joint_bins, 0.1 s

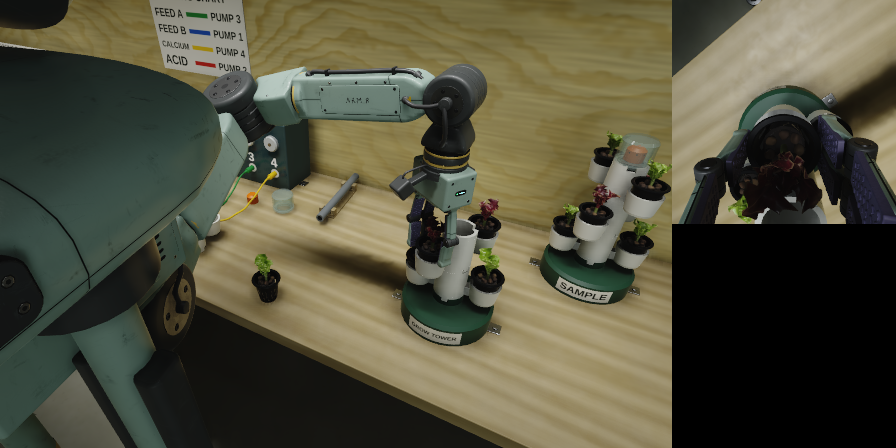R joints -11 109 74 108 -114 -98 -56, 526 -321 188, 0 0 -100, 71 70 -1, 55. Torso joints 600. Base. Camera -35 -355 606, 77 28 -57, 33 -94 -1

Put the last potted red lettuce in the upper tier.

128 128 128 128 128 128 128 158 128 128 128 128
